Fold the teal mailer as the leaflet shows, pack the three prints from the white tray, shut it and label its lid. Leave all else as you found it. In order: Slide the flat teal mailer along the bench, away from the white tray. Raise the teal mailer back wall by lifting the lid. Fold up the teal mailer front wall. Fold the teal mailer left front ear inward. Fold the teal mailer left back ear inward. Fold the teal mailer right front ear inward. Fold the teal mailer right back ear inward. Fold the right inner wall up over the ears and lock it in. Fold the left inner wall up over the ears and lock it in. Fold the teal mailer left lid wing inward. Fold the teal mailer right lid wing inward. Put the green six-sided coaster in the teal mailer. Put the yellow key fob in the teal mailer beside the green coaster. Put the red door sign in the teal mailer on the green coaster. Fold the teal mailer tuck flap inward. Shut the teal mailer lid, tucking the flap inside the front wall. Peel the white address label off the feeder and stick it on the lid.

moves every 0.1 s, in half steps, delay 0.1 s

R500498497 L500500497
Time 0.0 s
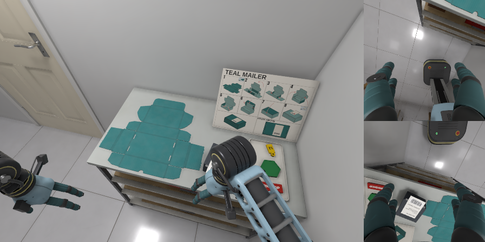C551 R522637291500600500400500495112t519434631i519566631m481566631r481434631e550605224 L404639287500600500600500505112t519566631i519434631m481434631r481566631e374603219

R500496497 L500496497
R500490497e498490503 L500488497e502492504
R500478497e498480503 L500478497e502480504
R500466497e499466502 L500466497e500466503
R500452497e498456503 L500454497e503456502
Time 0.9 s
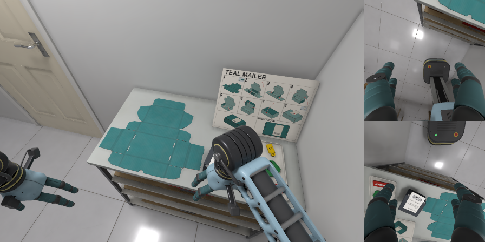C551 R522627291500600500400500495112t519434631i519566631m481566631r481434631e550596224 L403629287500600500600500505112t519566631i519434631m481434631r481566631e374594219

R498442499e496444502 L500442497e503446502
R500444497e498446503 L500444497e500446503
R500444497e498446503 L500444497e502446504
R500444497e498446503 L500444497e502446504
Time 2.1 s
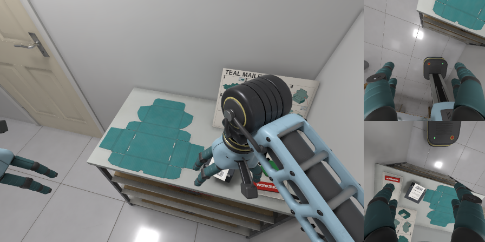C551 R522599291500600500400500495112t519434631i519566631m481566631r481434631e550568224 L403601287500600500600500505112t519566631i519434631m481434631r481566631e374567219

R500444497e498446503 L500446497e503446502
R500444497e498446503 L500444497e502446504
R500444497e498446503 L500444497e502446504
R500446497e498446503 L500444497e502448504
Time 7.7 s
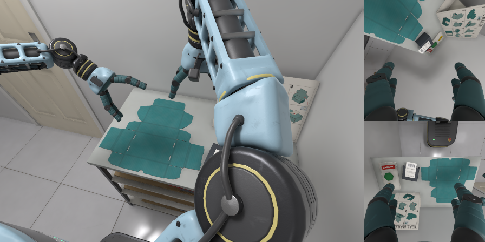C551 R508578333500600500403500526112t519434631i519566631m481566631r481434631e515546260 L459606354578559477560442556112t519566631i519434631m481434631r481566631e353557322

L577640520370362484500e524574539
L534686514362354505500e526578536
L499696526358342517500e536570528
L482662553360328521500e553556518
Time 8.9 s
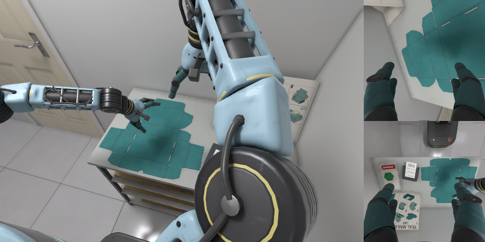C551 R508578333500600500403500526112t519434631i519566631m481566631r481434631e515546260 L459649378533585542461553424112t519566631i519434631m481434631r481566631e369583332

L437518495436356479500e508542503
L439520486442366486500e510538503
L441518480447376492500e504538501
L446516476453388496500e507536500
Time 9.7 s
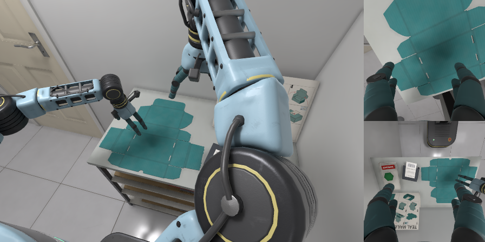C551 R508578333500600500403500526112t519434631i519566631m481566631r481434631e515546260 L441655373504600509581502442112t519566631i519434631m481434631r481566631e370596333

L479502485484462506500
L487502491490476503500
hold
hold
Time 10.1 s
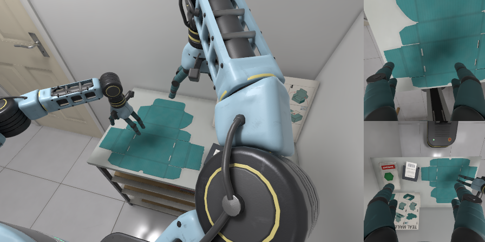C551 R508578333500600500403500526112t519434631i519566631m481566631r481434631e515546260 L438656370500600500592500460112t519566631i519434631m481434631r481566631e370598333

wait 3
L497498498
L495498497
hold
hold
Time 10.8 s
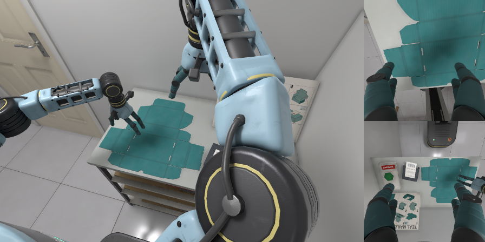C551 R508578333500600500403500526112t519434631i519566631m481566631r481434631e515546260 L437656370500600500592500461112t519566631i519434631m481434631r481566631e370598333

L498498496
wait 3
R497500498
R497506505503498502500
R495518514509496509500
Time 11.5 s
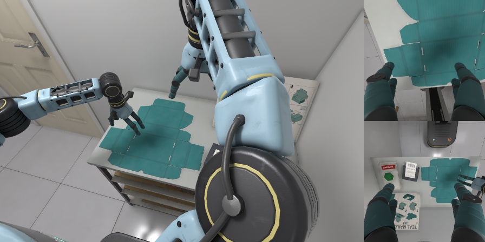C551 R508578333500600500403500526112t519434631i519566631m481566631r481434631e515546260 L437656370500600500592500461112t519566631i519434631m481434631r481566631e369598333

R493534524513494516500
R489548536520492524500e526524499
R484560547527490531500e531530495
R477568557535490537500e539536491
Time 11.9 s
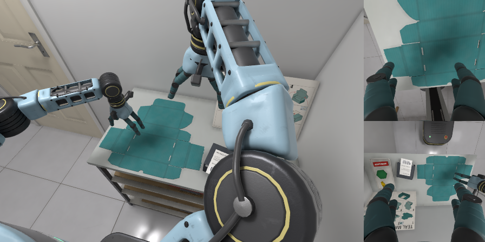C551 R507583337493600505403492523112t519434631i519566631m481566631r481434631e518549260 L437656370500600500592500461112t519566631i519434631m481434631r481566631e369598333

R469570564542490544500e546546486
R459564569552492551500e552554483
R445550574560494560500e554562479
R430522575571496565500e553566477
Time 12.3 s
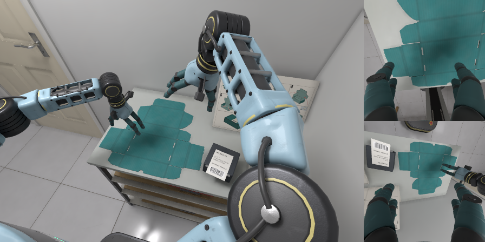C551 R502594348469592525407466513112t519434631i519566631m481566631r481434631e524555258 L437656370500600500592500461112t519566631i519434631m481434631r481566631e369598333

R414480576581500569500e549566476
R408428572594504571500e543564477
R410376564601514572500e536560481
R430336551603528566500e529556484
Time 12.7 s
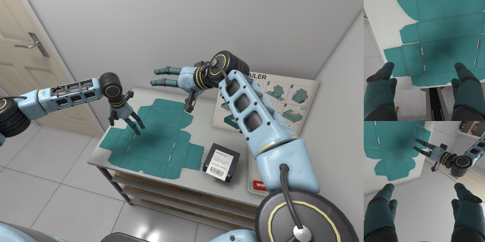C551 R489593362439557556427433488112t519434631i519566631m481566631r481434631e532565255 L437656370500600500592500461112t519566631i519434631m481434631r481566631e369598333

R461322534593546556500e524552487
R496342517570562543500e521548488
R520392499539572525500e517546493
R533460484504572505500e515544496
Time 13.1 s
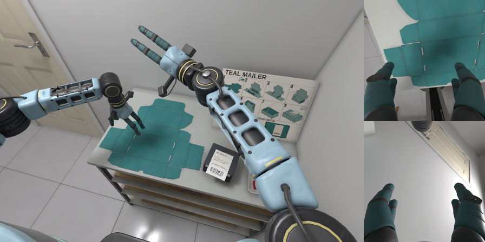C551 R480565370444499583445425462112t519434631i519566631m481566631r481434631e536572252 L437656370500600500592500461112t519566631i519434631m481434631r481566631e369598333

R531538473466564483500e511544505
R525614471433550463500e504536518
R517682476403530446500e494530543
R516744492379510439500e480526577
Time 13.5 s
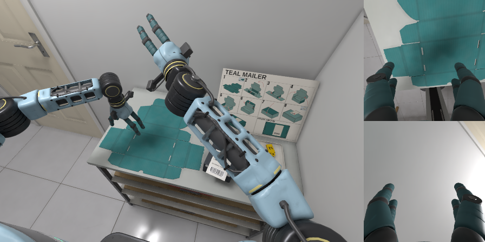C551 R487565368480506598433426491112t519434631i519566631m481566631r481434631e538579251 L437656370500600500592500461112t519566631i519434631m481434631r481566631e370598333

R513778506367492442500e462534613
R506780509371482453500e447540627
R498754499385478465500e438546623
R490720483401478474500e435548606
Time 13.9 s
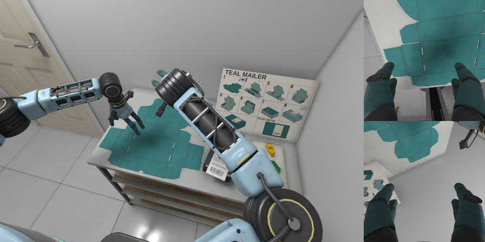C551 R490608368494571571414461532112t519434631i519566631m481566631r481434631e534584266 L437656370500600500592500461112t519566631i519434631m481434631r481566631e370598333

R483682468413478480500e434552593
R477650459426478487500
R476618458440480492500
R478592462452482495500
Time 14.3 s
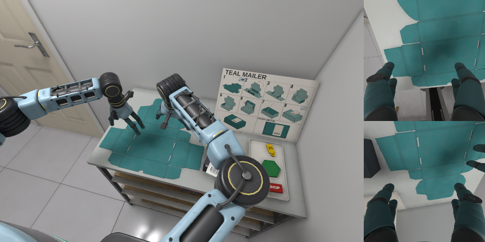C551 R489642364499597525406491533112t519434631i519566631m481566631r481434631e524592281 L437655370500600500592500461112t519566631i519434631m481434631r481566631e369598333

R482564470465486497500
R488538479478492499500
R492518487
hold
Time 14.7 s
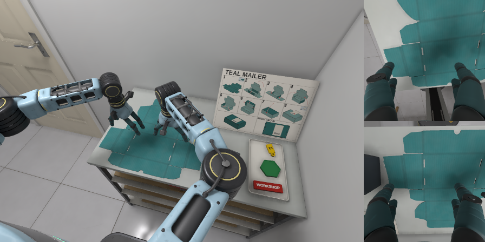C551 R486655358500600501403499526112t519434631i519566631m481566631r481434631e518597287 L437656370500600500592500461112t519566631i519434631m481434631r481566631e369597333

hold
hold
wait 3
R498496496
hold
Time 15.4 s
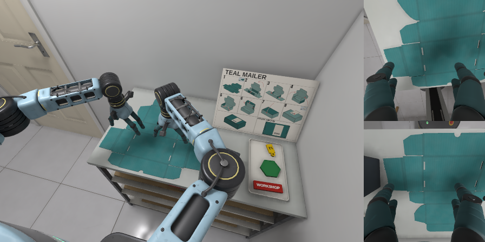C551 R486656357500600500403500526112t519434631i519566631m481566631r481434631e517597287 L437656370500600500592500461112t519566631i519434631m481434631r481566631e369597333

hold
hold
R498528499 L497530498
R498560499 L496560499
R496592499 L496592499
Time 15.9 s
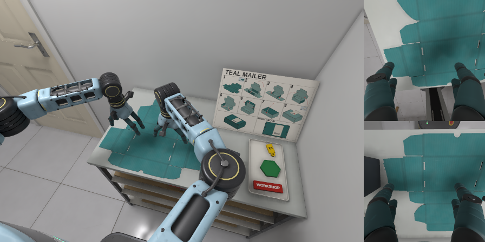C551 R485656357500600500403500526112t519434631i519566631m481566631r481434631e517597287 L437656370500600500592500461112t519566631i519434631m481434631r481566631e369598333

R496604499 L496604502
R496602499 L496602499500500500500
R497588498 L496588499500500500500
R497564498 L497564498
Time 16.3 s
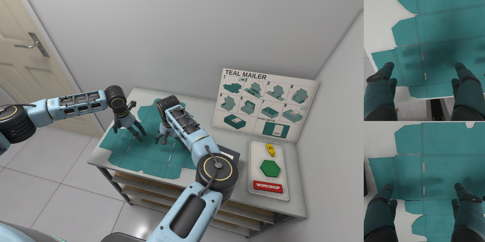C551 R485672358500600500403500526112t519434631i519566631m481566631r481434631e515605288 L437672370500600500592500461112t519566631i519434631m481434631r481566631e371606332

R500546497 L497546498
R500534497 L498534496
R498526496 L496528495
R489518487e496502502 L490518486e492502501
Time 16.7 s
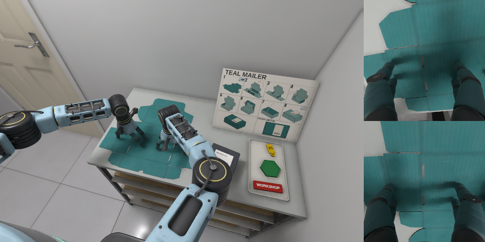C551 R485682358500600500403500526112t519434631i519566631m481566631r481434631e514609288 L436682370500600500592500461112t519566631i519434631m481434631r481566631e373610330

R480508476 L480508476
R467506460498500499500 L468506462
R460506449 L459506451
R453506442 L452504444
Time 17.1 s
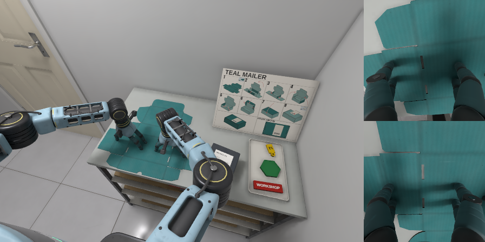C551 R483683355500600501403500526112t518433631i519566631m481566631r481433631e514609288 L435684368500600500592500461112t519566631i519434631m481434631r481566631e369610331

R452506439 L450504440
R452506439t500502501r500502501 L450504440
R451506438 L450504440
R452506439 L450504440m500501501r500499501
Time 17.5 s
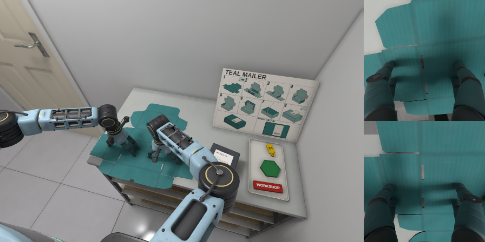C551 R476683346500600501403500526112t518433631i519566631m481566631r481433631e518609285 L427684359500600501592500461112t519566631i519433631m481433631r481567631e357610332

R452506439 L451504441i500501501e443496494
R458506446r500502501 L457504447m500502501e455494495
R465506456 L462504456t500499500r500498500
R478506469 L475506470i500502500
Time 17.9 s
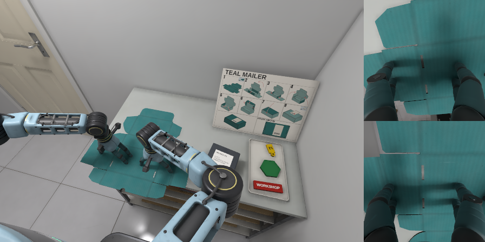C551 R468683337500600501403500526112t518433631i519566631m481566631r481433631e519610283 L420683350500600501592500461112t519566631i519433631m481433631r481567631e348609331

Rr500503501
Lt499499501
Ri500499501m500499501 Lr500498501
R498506496t501502501 Li500502501
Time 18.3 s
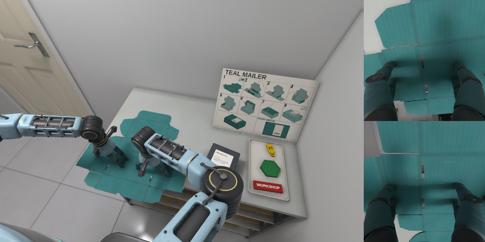C551 R465683334500600500403500526112t518434631i519567631m481567631r481434631e520610283 L417684346500600500592500461112t518566631i519434631m481433631r481567630e345609330

Rm500498501 Lm500502500
R493494493 L494492498t500496501i500507502m500507502r500492502
R486472485t501502500i500498500e503484502 L488472499t500489503i500518505m500517505r500482505
R468464465e502482504 L482456504500498497500t500479505i500533506m500532506r500467506
R442470440t500500499i500499500r500501500e498488506 L479448512500496490500t500469503i500549500m500548501r500452500
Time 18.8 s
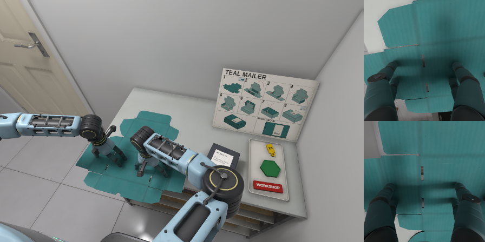C551 R464682333500600500403500526112t519436632i519565632m481566631r481435632e520610283 L416682346500600500592500461100t518559633i519443634m481443634r481556634e344609330

R421488415t499498500i500501500m500500499r500499500 L473452525499492477500t500470500i500546494m500546495r500454494
R411500405t499498500 L466460537497488466500t500512496i500482496m500482496r500518496
R433504428 L471474534499490470500t500508495i500479496m500480495r500521496
Rm500501500 Lt500519496i500465497m500466496r500535497
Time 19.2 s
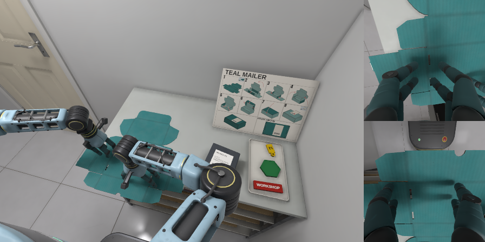C551 R452679320500600500403500526112t519434631i519566631m481565631r481435632e519609284 L412674351513599499593488465055t518542635i519471635m481470636r481529635e335606328

L494496505500498493500t500512497i500478496m500479496r500522496
Lt500512499r500516498
Li500491499
Li500496500r500504500
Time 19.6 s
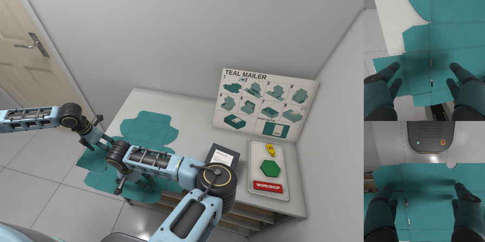C551 R449680317500600500403500526112t518434631i519566631m481566631r481434632e517610285 L411673353518598499593482467097t518557631i519444631m481444631r481556631e330606326

Lm500498500
R495500494 L497498500500500497500
R488500486 L495496507500498493500t500497500i500503500m500502500r500497500
R474502472 L486494520501492478500t500495501i500507501m500507501r500493501
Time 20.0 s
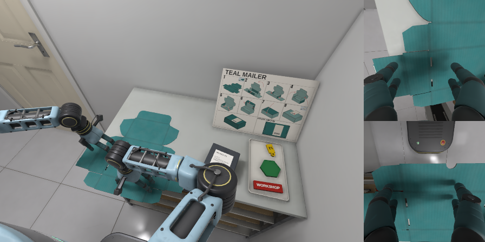C551 R449680317500600500403500526112t518434631i519566631m481566631r481434632e517610285 L410673353519598499593482467101t518559631i519441631m481441631r481559631e330606326

R458504456 L473490538499486463500t500498500i500501500m500501500r500499500
R460504457 L461488551499482450500t500496501i500505501m500505501r500495501
R472502470 L457486558499480446500t500487501i500519501m500518501r500481501
L461488558499480443500t500496500i500504500m500503500r500496500
